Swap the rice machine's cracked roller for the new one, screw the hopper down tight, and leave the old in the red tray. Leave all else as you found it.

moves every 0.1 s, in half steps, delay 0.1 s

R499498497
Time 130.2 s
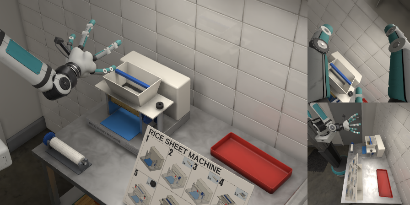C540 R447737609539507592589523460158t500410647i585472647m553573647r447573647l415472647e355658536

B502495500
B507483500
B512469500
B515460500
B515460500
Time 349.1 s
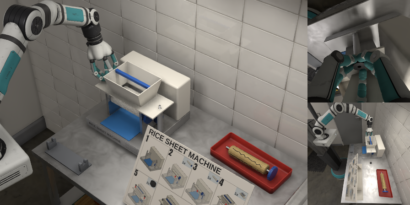C540 R447808664523595479583469454023t500482645i514490645m518504644r497522646l483489645e395702594

R501498488518572483500i493517492m484501495l510509494
R499500487507532493500t500508496i494516493m486501496r495473490l509513494
Ri493515493m488500496r494474490l510514492
Rm488501497l511515492
Ri492509494m493498497r498477491l512511492
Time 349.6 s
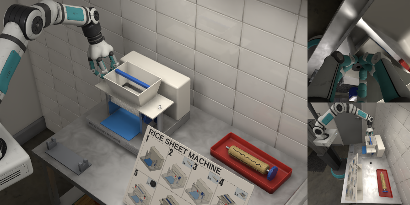C540 R448808665525595479553469421019t500483645i513495644m514504642r498520645l485486645e395702594

R497502486499500502500t500503498i497504498m496500499r500490496l505506497
R496502488497498501500t500499500i500501500m500501500r499500500l499500500
R496502488496496499500i500501500m500501500r499501500
R496502488496496499500i500501499
R496500492491480503500t500500499i500501499m499502500r498502500l498500500
R494496494481458507500t500499500i501501499m499503500r497503501l497500500
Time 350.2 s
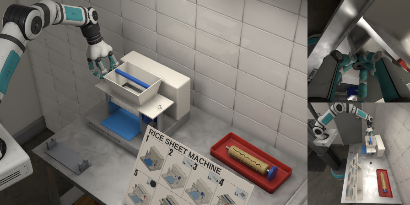C540 R447808664526594478556467424022t500481645i516492645m517504642r498521645l484485645e395702594

R496498495481446511500t500494500i505500500m502509501r494505501l493500501
R499504494484444516500t500491500i508499500m504513502r491503501l491502501
R500506493491460513500t500491501i510498501m504515504r490501501l493504501
R501502496t500496501i507499501m502515504r492499501l496504501
Ri503500502m497508503r495499501l498503501
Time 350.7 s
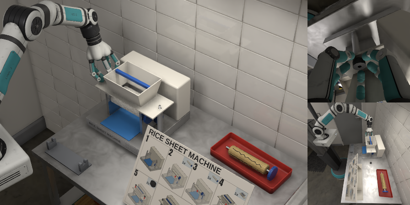C540 R447808664526594477584466458039t500471646i526492645m521518645r488524646l475488646e395703594

Ri500500501m496502501
Ri501499500m498501500r499499500l500502500
Rt500503500i498500500m497498500r501496500l503502500
Rt500505500i496501500m496496500r502495500l505502500
Rm497496500
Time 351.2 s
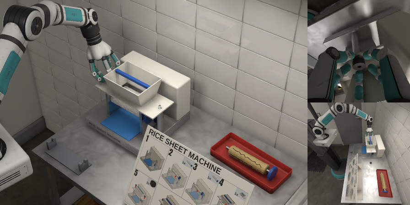C540 R447808664526594477584466458039t500473646i526492646m517523647r485521647l475492647e395703594

Rt500504500i496501500m497495500r503496500l505502500
Rt500504500i496501500m497495500r501500500l505502500
Rt500504500i496501500m497495500l505502500
Rt500505500i496501500m499499499r500500499l501501499
Rt500499500i495501500l500500499
Rt500504498i494502497m494492496r505493497l509503496
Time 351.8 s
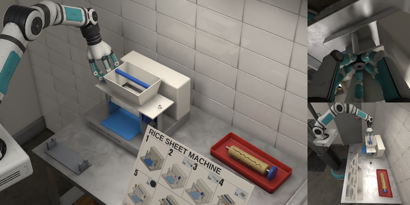C540 R447808664526594477584466458029t500480647i520493647m513519648r486520647l480494647e395703595

R501498496t500510494i486505492m489484491r511485492l518506491
Rt500512494i485505491m488483490r512484491l520506490
Rt500512494i485505491l518506490
R501498496506514499500t500513493i483505490m487483489r511485490l519507489
R502498494512532496500t500515492i481506488m486481487r513483488l522508487
R502498494514544493500i481507488r512482488
R502498497514548490500t500516491i479509486m482481485r512481487l524506485
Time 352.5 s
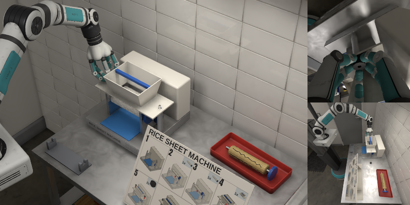C540 R447808664524595478578468447026t500480646i519493646m514516647r489518646l482495647e395702594

R502498497512548489500i479511486m479482485r509479488l524503486
R501498496512548489500i481513486m478484485r507478488l525500485
R501498496508534491500i482515487m476486485r505477488l526497485
Ri483517487m474488485r503476488l527494485
R501498496501504498500i484519487m472489485r502475488l527492485
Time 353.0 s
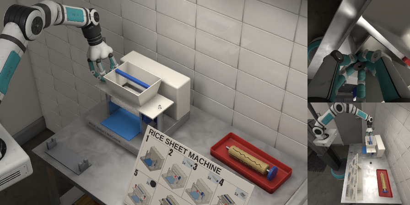C540 R447808664524595479548470418025t500481645i516488645m518511646r494520645l481500646e395702594

Ri484520487m472490485r501475488l528490485
R501498496501504498500t500514493i484516488m475488486r504477489l526493486
R499498497499504497500t500506497i493508496m490493495r501489496l511499495
R499496497499504494500t500499500i500500501m500500501r499500500l500501500
R499496497497502493500i501500500m500501500r499500500l499500500
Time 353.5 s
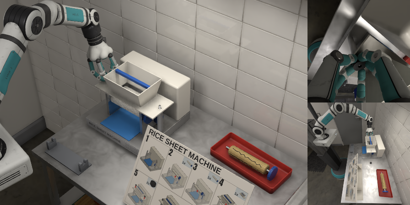C540 R447808664524595478547469417026t500481646i516488646m519511647r494521646l481501646e395702594

R498496499496502495500r499500500l499499500
R498494499498502496500t500500499i501501499m499501499r499500499
R497490501498500496500t500498499i502501499m500502499r498501499l499498499
R493472503t500494500i506500500m502507500r495504500l495495500
R489450505t500492501i509501501m501510500r492504501l491492500
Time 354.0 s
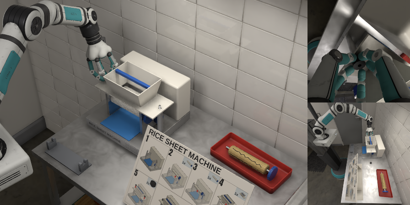C540 R447807664528593476545465418029t500478645i518488645m520513646r493522645l478500646e394703595

R489420505497486505500i508502501m499509500r493502501l493493500
R492398502494466513500i506502501m498506500r494500501l496495500
R513404485492446519500m498503500
R540424462492432523500l500499500
R562450440492426526500i501501500
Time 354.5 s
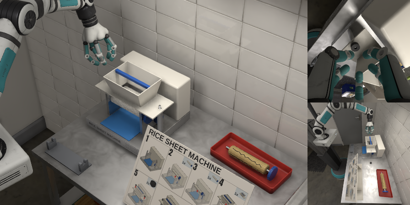C540 R447785664525595480571468438043t500471646i528490646m518523646r483524646l471491646e393691586

R577470429493424524500
R584486421493426522500
R587492421494428520500
R588496419497430519500
R588498419499430516500
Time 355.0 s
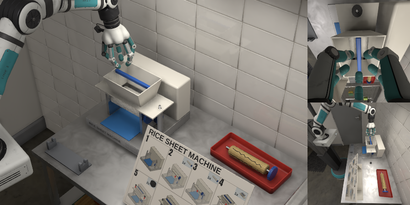C540 R469779644515598488599485502043t500471646i528491646m518524646r483524647l471491646e403684573

R588498419500428514500
R586498418500428514500
R586498418501428513500
R588498419503428509500
R584504421506428509500
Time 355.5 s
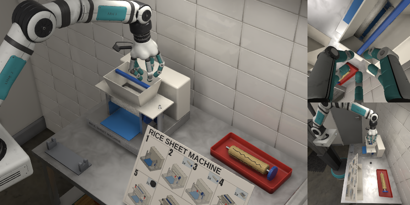C540 R493779623506600497577497564043t500471646i528491646m518524646r483524647l471491646e415685563

R578514427506426509500
R570530436507424507500
R560548444508422506500
R548568453511418505500
R536584464514416504500
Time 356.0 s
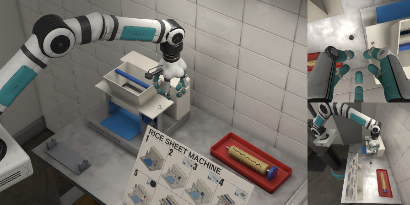C540 R513788606498600505515495599043t500471646i528491646m518524646r483524647l471491646e429696557

R522600478513420502500
R509610489514424500500
R501614496516428498500
R499614497518432498500
R499610497516444498500
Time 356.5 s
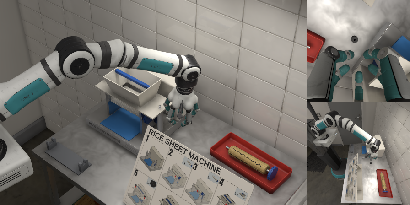C540 R517814602489598513451483586043t500471646i528491646m518524646r483524647l471491646e438711556

R499604497511458498500
R497582498507476497500
R497556498504492498500
R498528499
hold
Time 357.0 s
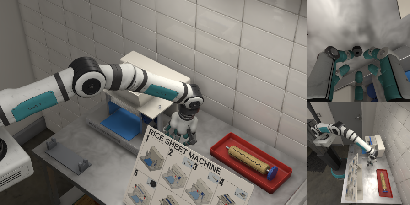C540 R517840602484597518426476563043t500471646i528491646m518524646r483524647l471491646e444729557

hold
hold
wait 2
R497498501
hold
hold
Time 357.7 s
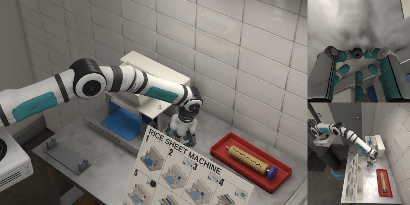C540 R517841602485597518426477563043t500471646i528491646m518524646r483524647l471491646e444729557

hold
R497518498
R497538498
R497544498500498500500
R498536499
R498520499
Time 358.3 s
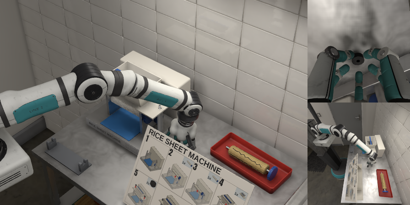C540 R517848602484597518426477563043t500471646i528491646m518524646r483524647l471491646e445735557

hold
Rt500498501
Rt500497501
Rt500499501i499500500m499499500r501498500l501500500
Rt500503501i496501500m497497500r502496500l504501500
Rr503496500
Rt500503501i496501500m497497500r503496500l504501500
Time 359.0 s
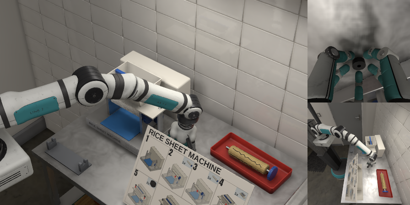C540 R517850602485597518425477562040t500473646i527491646m517523646r484523647l472491646e445737557

Rt500504501i495501500m497496500r503496500l504501500
Rt500504500i496501500r503496500l504501500
R497500498t500504500i495502500m497496500r503496500l504501500
Rt500499500i495502500m499498500r500499500l504501500
Rt500499500i495502500m500500499l504501500
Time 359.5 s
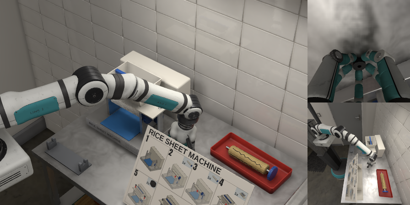C540 R517850602485597518425477562028t500479647i521493647m514519647r487518647l478493646e445737557

Ri500500499m500500499l504501500
Rt500501500i497501498m498497499r503497498l501500499
Rt500504498i492502496m495493497r506493496l505502497
Rt500505498i491503496r506492496l506502497
Rl506502497
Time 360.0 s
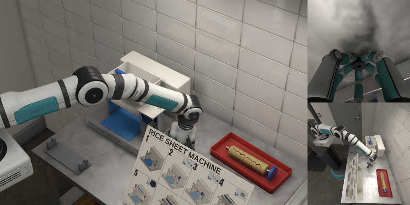C540 R517850602485597518425477562027t500479646i520493647m513517646r487517647l481494646e445737557

Rt500503499i494502498m497496498r504496498l504501498
hold
hold
R498478499i493503497m497495498r505495497l505502498
R497452501t500504498i492503496m496494497r505494496l506502497
R494420501t500503499i494502497m497496498r504496498l504501498
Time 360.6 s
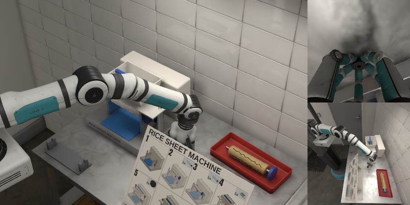C540 R517849602484597518425477562027t500479646i520493647m513517647r487517647l481494646e445736557

R489402505500496500500
R486390510500494500500
R481388514500492500500t500504498i493503497r504495497l505502498
R478386514500492500500i492503496m496495497l506502497
R478388514499492502500t500505498r505494497
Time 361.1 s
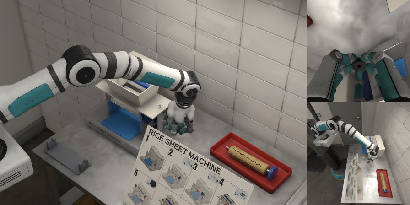C540 R514823604485597517423477559027t500479646i520493647m513517647r487517647l481494646e440715557

R475390519499492502500
R469398525500490500500
R457428536500492500500
R448464545499494502500t500504498i493502497r504495497l505501498
R461498536499496502500t500503498i494502497m497496498r504496497l504501498
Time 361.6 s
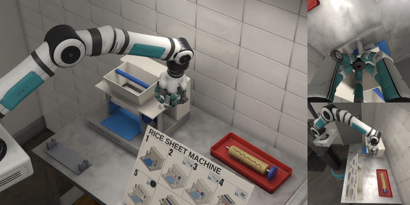C540 R506796611484597516418478553026t500479646i519493647m513517646r487517647l481494646e431699558

R478520522
R492518509502498501500r504496498
R497504501
hold
hold
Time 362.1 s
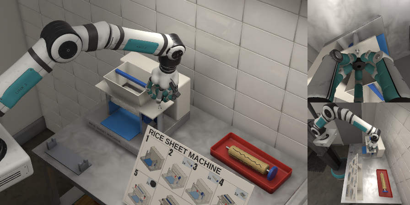C540 R500798617482597515417477551027t500479646i520493647m513517646r487517647l481493646e429698561

R497514501
R496530502
R497530501
R497520498
R497514498
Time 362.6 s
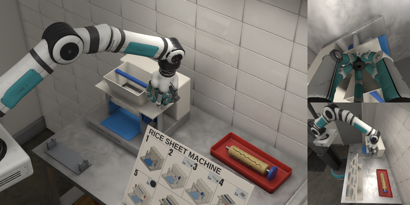C540 R500803618482597515417477551027t500479646i520493647m513517647r487517647l481493646e430700562

R498512499
R499512497
R499512497
R498506499
hold
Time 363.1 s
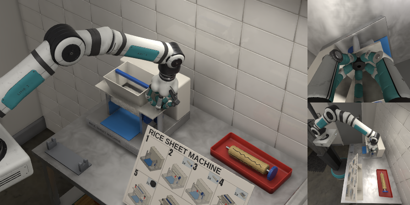C540 R500807618482597515417477551027t500479646i520493647m513517647r487517647l481493646e431702562

Ri493501497
Rt500504499i492502497m497495498r505495497l505502498
R499500497500504500500t500505498i492502496m496494497l506502497
R498500499499516504500
R497500498499530512500r505494496
R497502498499542516500
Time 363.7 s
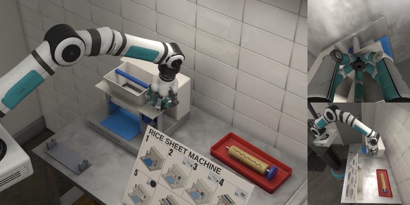C540 R500807618482597516420476556026t500479646i519493647m513517647r488517647l481494646e431702562

R499502497497552519500
R499502497490572522500
R498502496483590525500i492503497l505500499
R497502498479596524500
R496502499476596522500i491504496m493495496r503493498l504499499
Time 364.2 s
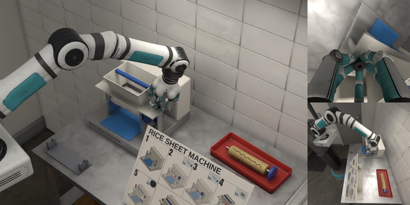C540 R500807618476595522471472591027t500480646i520493647m515517647r489518646l481495645e433705560

R494502501474596521500
R494500501474598521500i491505495m492495496r501494498l504498499
R496500499474600524500
R496502499476600525500
R496502499476600525500r502497499
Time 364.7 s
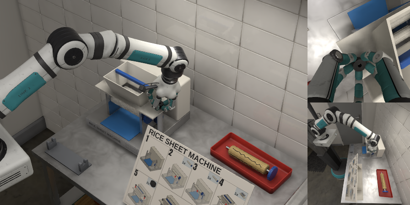C540 R500807618477595521561497579026t500479646i521493648m514517647r488516646l482494645e433704561

R496502499476600525500
R496502499474600524500
R496502499476600522500
R496502499477600523500i490505494m495498498
R496502499476600525500
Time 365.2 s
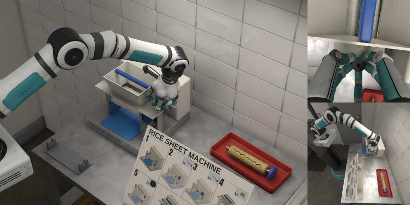C540 R500808618477595521597524495025t500478647i520493648m512516645r488515645l481492646e433704561

R496502499476600525500
R496502499477600523500
R494500501474602524500i490504495m498499500
R496502499473602523500
R496502499473600523500t500507496i491503496l507502497
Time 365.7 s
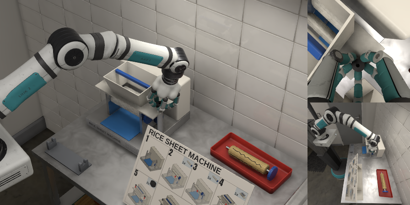C540 R500807618477595522544530415026t500478647i519493646m511516645r486516647l480492647e433704560

R496502499474600524500
R496504499474600524500
R496504499476600522500i493502498m498497500r504494497l509502496
R494502498477600523500
R494502498476598525500i495503499m497496499r504492496l510500496
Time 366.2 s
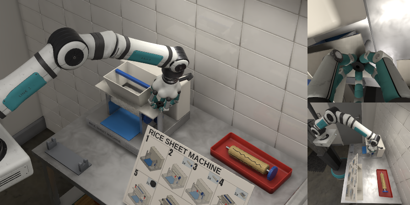C540 R500807618477595521443505418027t500480645i517493645m512517646r487519648l478494647e433704561

R494504498483570518500
R493504500493530507500t500504499i496504499m495497498r504491496
R493504500498506503500t500503499m495497497l510499495
hold
Ri496504499r504492496l509499496
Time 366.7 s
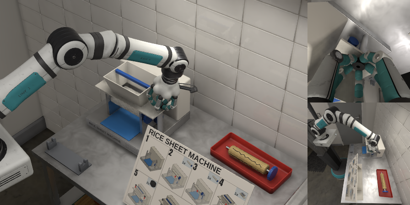C540 R500807618477595521415491448026t500481645i517493645m513517647r486519648l479494647e433704561

Rt500501499i498501499m498499499r502496498l504500498
R493502500501496503500t500499500i500499500m500500501r500501500l500500501
R494502501502494501500m501500500l499500500
R496502499503494502500t500499500i501500500m501501500r499501500l499500500
R497498498511470498500t500499500r499501500
